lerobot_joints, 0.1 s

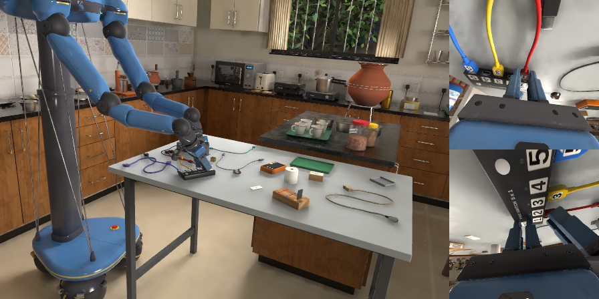R joints -1 32 53 28 -63 -55, 703 -108 40, 39 43 -82, -75 66 -1, 12. L joints -23 35 50 9 -61 -21, 660 -58 27, 33 -28 -90, 66 75 0, 19. Torso joints 705. Base. Camera 1101 -1438 556, -23 93 -30, 96 26 6
{"right_j1.pos": -1.3, "right_j2.pos": 32.4, "right_j3.pos": 53.0, "right_j4.pos": 28.1, "right_j5.pos": -62.7, "right_j6.pos": -55.2, "right_grip.pos": 13, "left_j1.pos": -22.5, "left_j2.pos": 34.9, "left_j3.pos": 49.8, "left_j4.pos": 8.8, "left_j5.pos": -60.7, "left_j6.pos": -21.3, "left_grip.pos": 20, "t1.pos": 705.4, "forward.pos": 0.0, "left.pos": 0.0, "turn_left.pos": 0.0}

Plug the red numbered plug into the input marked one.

{"right_j1.pos": -1.6, "right_j2.pos": 33.1, "right_j3.pos": 49.4, "right_j4.pos": 27.8, "right_j5.pos": -60.8, "right_j6.pos": -56.0, "right_grip.pos": 13, "left_j1.pos": -22.1, "left_j2.pos": 33.2, "left_j3.pos": 52.8, "left_j4.pos": 9.0, "left_j5.pos": -62.8, "left_j6.pos": -21.6, "left_grip.pos": 0, "t1.pos": 704.6, "forward.pos": 0.1, "left.pos": -0.1, "turn_left.pos": 0.0}
